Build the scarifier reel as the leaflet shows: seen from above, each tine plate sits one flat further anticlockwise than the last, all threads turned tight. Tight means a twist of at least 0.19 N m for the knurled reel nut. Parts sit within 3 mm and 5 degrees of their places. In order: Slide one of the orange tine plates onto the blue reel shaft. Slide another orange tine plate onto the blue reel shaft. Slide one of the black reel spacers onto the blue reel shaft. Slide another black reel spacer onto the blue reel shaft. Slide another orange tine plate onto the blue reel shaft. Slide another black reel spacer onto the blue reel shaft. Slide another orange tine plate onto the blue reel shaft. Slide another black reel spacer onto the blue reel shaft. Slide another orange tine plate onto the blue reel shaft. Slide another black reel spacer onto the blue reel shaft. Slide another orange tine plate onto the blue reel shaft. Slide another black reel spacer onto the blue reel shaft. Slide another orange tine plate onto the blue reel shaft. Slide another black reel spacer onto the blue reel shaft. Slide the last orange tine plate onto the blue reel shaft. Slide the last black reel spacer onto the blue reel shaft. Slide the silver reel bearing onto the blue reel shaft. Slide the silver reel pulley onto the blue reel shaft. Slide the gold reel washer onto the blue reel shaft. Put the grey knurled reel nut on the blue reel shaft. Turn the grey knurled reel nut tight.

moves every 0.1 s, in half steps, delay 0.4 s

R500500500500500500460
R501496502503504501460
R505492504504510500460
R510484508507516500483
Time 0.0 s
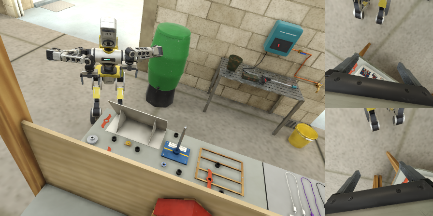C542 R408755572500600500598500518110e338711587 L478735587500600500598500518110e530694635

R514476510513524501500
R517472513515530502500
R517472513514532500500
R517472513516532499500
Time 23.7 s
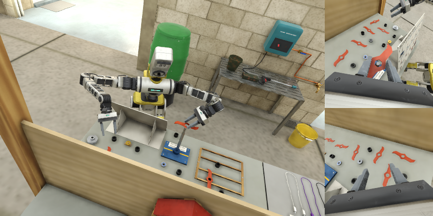C542 R469748443526568432407500464060e411720537 L583719459429568482476500597041e639716529

R495578489
R497558495
R499536498
R500516500
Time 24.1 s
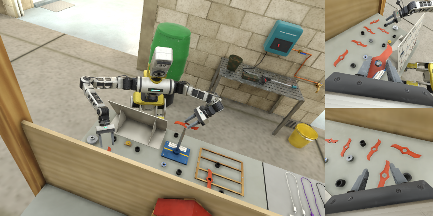C542 R467771438526568432407500464060e411725535 L583719459429568482476500597041e639716529

hold
hold
R498518501 L500518500
R498536501 L498538501500502500500
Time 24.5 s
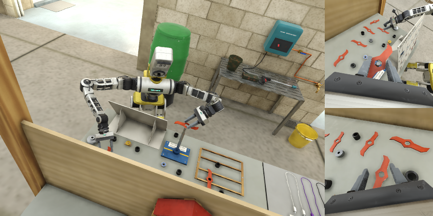C542 R466784437526568432407500464060e412728532 L583719459429568482476500597041e639716529

R500542500 L499554498
R500532500 L500562500
R500518500 L500556500
L500548500
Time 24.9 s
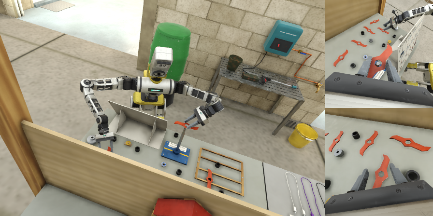C542 R466786437526568432407500464060e412729532 L583720459429568482476500597041e639717529

L500550500
L500562500
L500576500e514528510
Re498506504 L501590502e514532510
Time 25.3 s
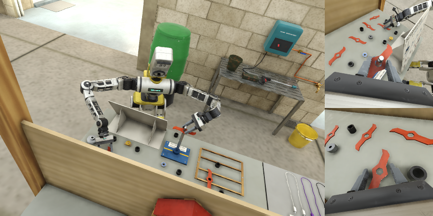C542 R466793437526568432407500464060e413731530 L582733459429568483477500597041e643723531

L500596500e511538510
L502598499e508540509
L500594500e505538508
L500592500e502534503
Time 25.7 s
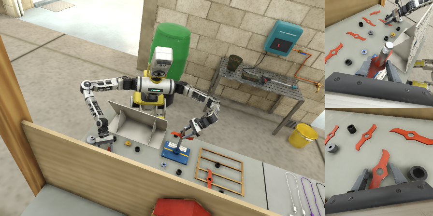C542 R466793437526568432407500464060e413731530 L582746459429568483477500597041e645729533

L500580500
L500564500
L501542502
L501526502
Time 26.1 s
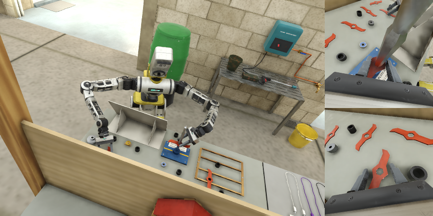C542 R466793437526568432407500464060e413732530 L582768459429568483477500597041e647738535

hold
L500502500
hold
hold
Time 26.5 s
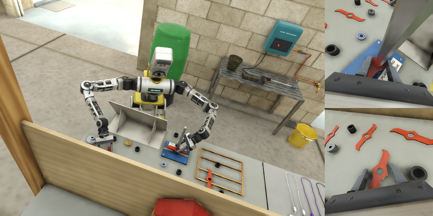C542 R466793437526568432407500464060e413732530 L582783459429568483477500597041e647743535

R500500500500500500460 L500500500501500502519
R500500500500500500460
R500500500500500500460 L500500500500500500500
R500500500500500500490
R500500500500500500490
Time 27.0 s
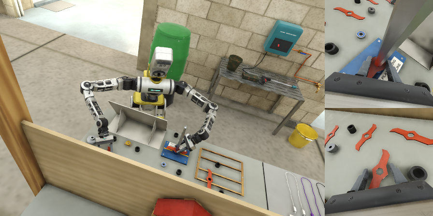C542 R466793437526568432407500464060e413732530 L582784459429568483477500597041e647744535

R500500500500500500490
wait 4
L517494504
L535488506
L562482508500496500500
L580478507500490500500
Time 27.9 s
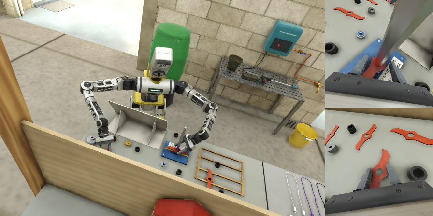C542 R466793437526568432407500464041e413732530 L582784459429568483477500597060e647744535

L585482496500480500500
L582488484500470500500
L576494478500466500500
L572496476500466500500
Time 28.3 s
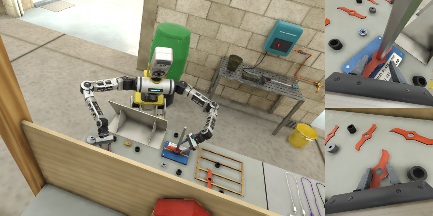C542 R466793437526568432407500464041e413732530 L590782460429568482476500597060e650743539

L569496475500466500500
L569496475500466500500
L568496474500466500500e507486515
L569496475500466500500e506486513
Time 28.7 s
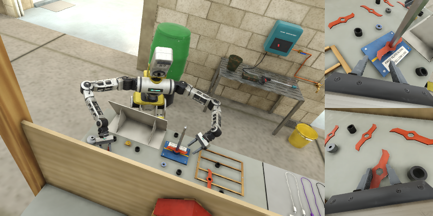C542 R466793437526568432407500464041e413732530 L608779457434568468457500590060e654742546

L569494475500466500500
L569496475499466498500
L569496475499466498500
L571496477500466500500
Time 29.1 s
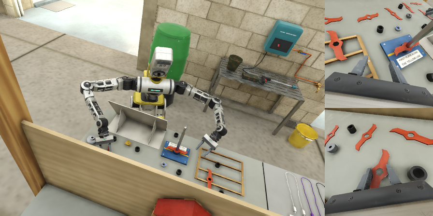C542 R466793437526568432407500464041e413732530 L624778452444568452435500576060e656740550

L571496477500466500500
L568498476502466499500
L558512480502470499500
L547526485500476500500
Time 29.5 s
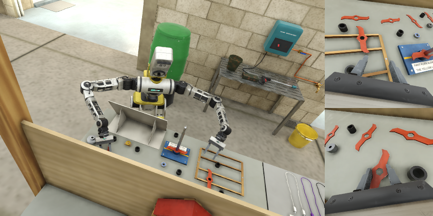C542 R466793437526568432407500464041e413732530 L639777446459568439417500556060e657739551

L527532490500486500500
L510528496
hold
L500504500
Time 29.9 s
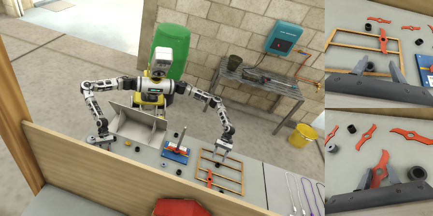C542 R466793437526568432407500464041e413732530 L654777441475568431406500534060e656738550

L500500500
hold
L500502500
L500510500
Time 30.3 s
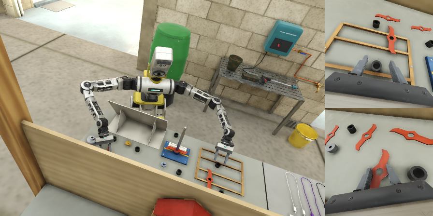C542 R466793437526568432407500464041e413732530 L658783440479568430404500528060e656740549

L501520502
L501530502
L500536500
L500530500
L500518500
L500508500
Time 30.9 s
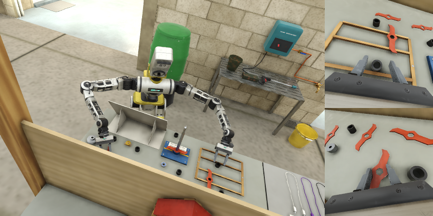C542 R466793437526568432407500464041e413732530 L658785440479568430404500528060e655741549

hold
hold
hold
L500500500500500500460
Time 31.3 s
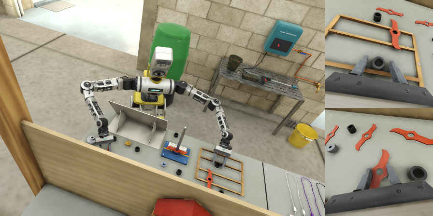C542 R466793437526568432407500464041e413732530 L658791440479568430404500528060e655744548

L500500500500500500460
L500500500500500500460
L500500500500500500467
hold
hold
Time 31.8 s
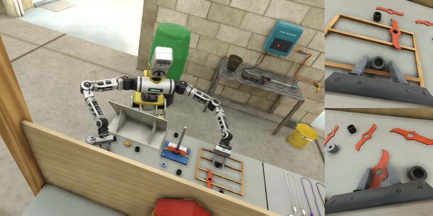C542 R466793437526568432407500464041e413732530 L658792440479568430404500528058e655744548

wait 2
L500482500
L496460500
L483436503500502500500
L469420507500506500500
L454416513500508500500
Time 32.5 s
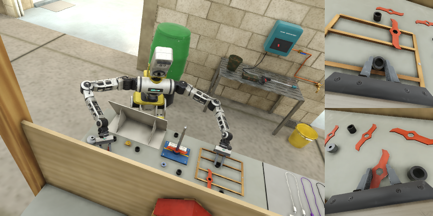C542 R466793437526568432407500464041e413732530 L658791440479568430404500528033e655744548

L439420515500510500500
L434424515500512500500e503470512
L432424516500512500500
L432424516500512500500
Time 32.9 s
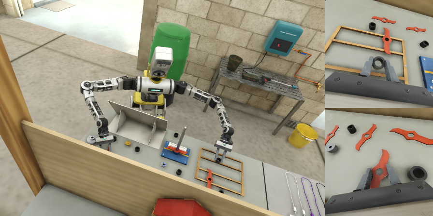C542 R466793437526568432407500464041e413732530 L653776441477568431405500531033e656739550

L432424516500510500500
L432424516501510502500
L434422515500512500500
L434424515500512500500
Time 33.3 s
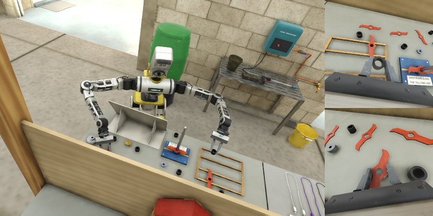C542 R466793437526568432407500464041e413731530 L638759445472568433408500539033e657733553

L432424516500512500500
L432424516500512500500e484464479
L432422516500512500500e483462480
L432424516501510502500e480466475
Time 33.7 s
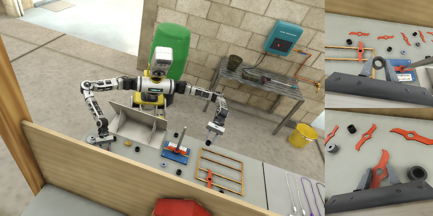C542 R466793437526568432407500464041e413731530 L624742449466568435411500546033e657728552

L431428515501510502500e478464476
L425438519500510500500
L418454523500508500500
L419482522
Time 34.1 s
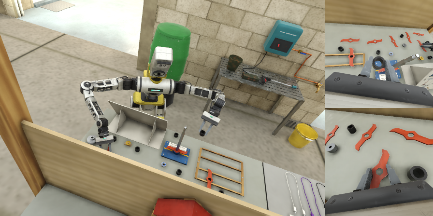C542 R466793437526568432407500464041e413732530 L609725453461568438416500554033e653720547

L431506518498502501500
L458520508
L481524500
L494516499
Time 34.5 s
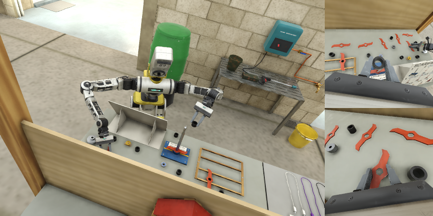C542 R466793437526568432407500464041e413732530 L591713457457568441419500559033e648713542

hold
hold
hold
L498518497
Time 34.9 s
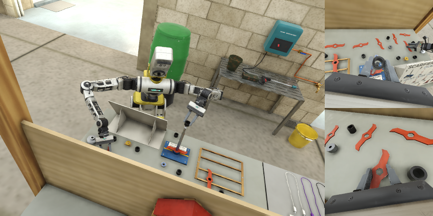C542 R466793437526568432407500464041e413732530 L583717459457568441419500559033e647713541

L496538493
L499560494
L502574499
L501574502
L498572501e512522511
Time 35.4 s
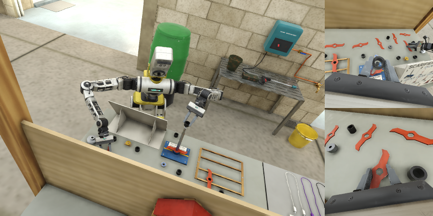C542 R466793437526568432407500464041e413732530 L583718459456568441419500559033e648714541

L498582501e512526511
L500596500e511530510
L500604500
L500604500
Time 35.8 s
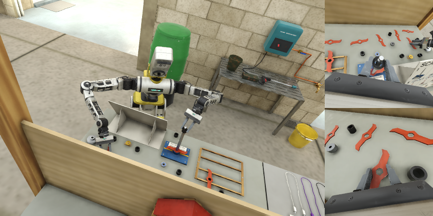C542 R466793437526568432407500464041e413732530 L583733458457568441419500559033e651720542

L498602501
L501598502
L501584502
L500568500
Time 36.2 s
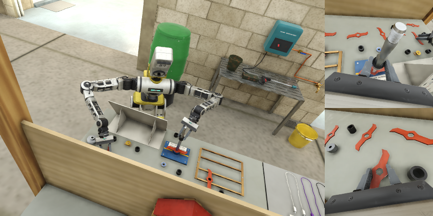C542 R466793437526568432407500464041e413732530 L583754458457568441419500559033e653727545

L498546501
L498526501
L498512501
hold
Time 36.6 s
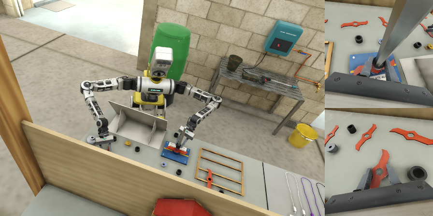C542 R466793437526568432407500464041e413732530 L583775458456568441419500559033e654735545

hold
L501500502502500499527
hold
hold
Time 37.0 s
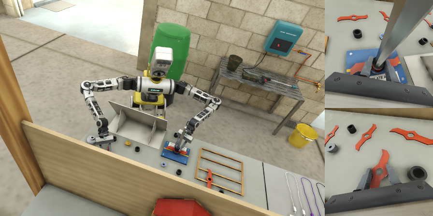C542 R466793437526568432407500464041e413732530 L583782458457568441419500559033e654737545

L500500500
hold
hold
R501482502 L511494514
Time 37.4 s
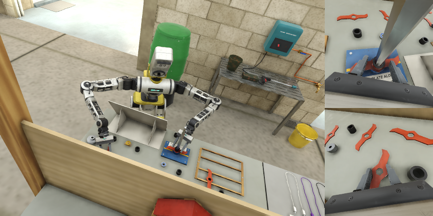C542 R466793437526568432407500464041e413732530 L583782458457568441419500559060e654737545

R501460502 L526484533
R506430499 L542470552
R512410497500498500500 L550456561
R522400498 L551434544500502500500
R531400497500498500500e509468492 L543414516e509476537
R543406494500496500500e517462482 L528406480e499470494
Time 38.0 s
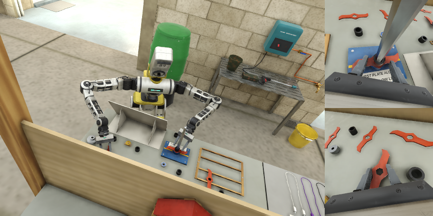C542 R466789437526568432407500464041e412731531 L586781462457568441419500559060e656737549

R554412492500494500500e523462473 L515406455500502500500
R565420490500494500500e531462466 L506406446500504500500
R572426490500494500500e538460462 L505406445
R579432490499492498500e544460461 L506406442500502500500
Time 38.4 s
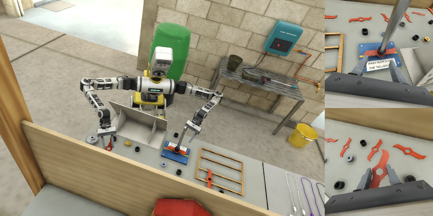C542 R470768436527568432407500463041e413725531 L596767470457568441420500560060e660733562

R582436491499492498500e548460463 L506406442
R584438494498492501500e551460465 L504408443
R584436499498492501500e554460469 L504406443500502500500
R584438502499492498500e555462470 L506408442
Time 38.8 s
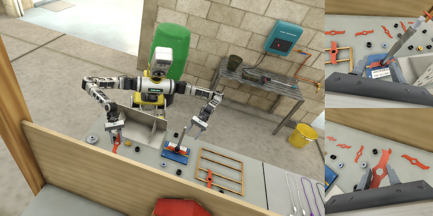C542 R484750434530569434409500459041e420717524 L598746460455568442421500561060e657726553

R583438504499492498500 L507410444
R582438510500492500500 L508414448497500499500
R580438514500492500500 L508422452
R579438517500492500500 L506442461
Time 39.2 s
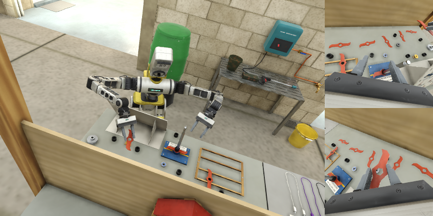C542 R503736433534568435412500453041e431708516 L599725447454569443422500563060e648717539

R578438519499492498500 L505462473500500500500
R580438523499492498500 L506478487
R580438525500492500500
R580438530498492501500 L502498499
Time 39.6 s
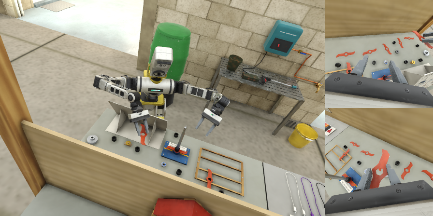C542 R521722434538568438415500448041e444700511 L600706436453568444423500564060e632706527

R580438533498492501500e570466510
R575438533500492500500e572468514
R575440533499494498500
R570444532499494498500
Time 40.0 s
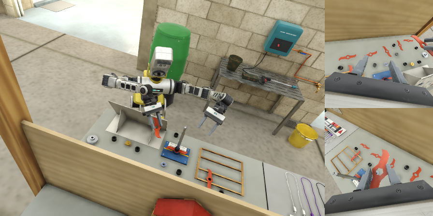C542 R539708439542568440418500443041e458693509 L601700432453568444423500564060e623702523

R561452530500494500500
R544464522500496500500
R529478512499496498500
R513488506
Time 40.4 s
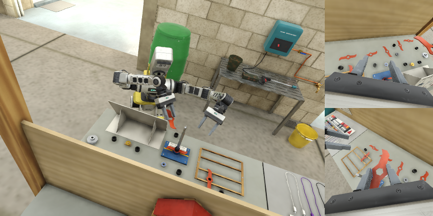C542 R556695446545568443422500438041e474686511 L601700432453568444423500564060e623702523

R504496502500500500500
R500498500
hold
hold
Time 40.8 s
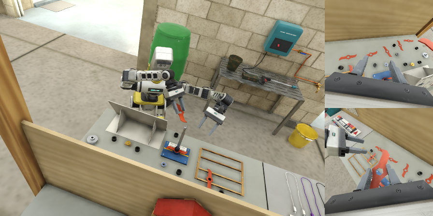C542 R567687451547568444424500435041e486684514 L601700432453568444423500564060e623702523

B499500498
B499500494
B498500488
B497500483
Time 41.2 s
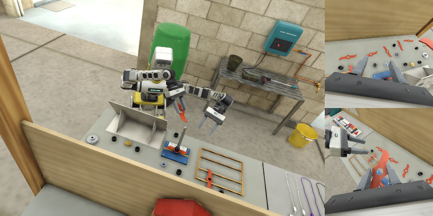C542 R567686451547568444424500435041e487684514 L601700432453568444423500564060e623702523

B496500478
R498500501 B495500473
L499500498 B494500469
B493500464
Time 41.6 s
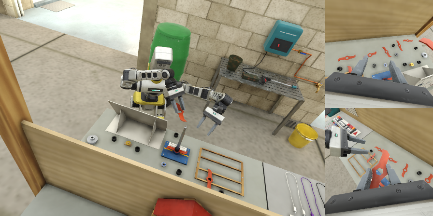C542 R565686451546568443423500437041e486684516 L598700431452568445424500565060e622702522

L497500499 B492500460
B491501455
B490501451
B490501447
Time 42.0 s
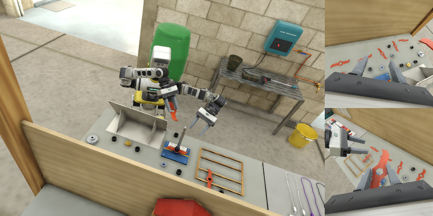C542 R553686451542568440418500443041e480684522 L585700428448568449430500571060e616702517

R498498501 B489500443
R497500499 B489500439
L498498501 B488501436
B487501433
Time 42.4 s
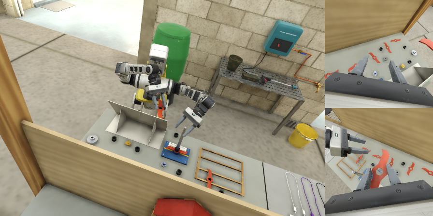C542 R535686453533568435411500455041e471684533 L562700426441568456440500580060e605702510

B486501430
B486501427
B486501425
L500500500 B485501423
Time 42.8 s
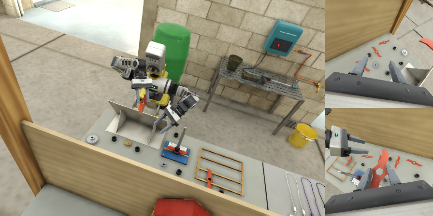C542 R509686460520568430404500472041e462684550 L532700428434568468456500590060e589702503

B485501421
B485501419
B484501417
B484501417
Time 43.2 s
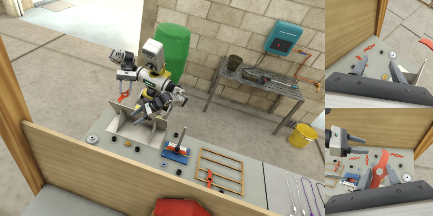C542 R482686474504568427400500494041e456684573 L497700439429568483477500597060e569702498

R501498502 B484501416
L500500500 B484502416
B484502415
B484501416
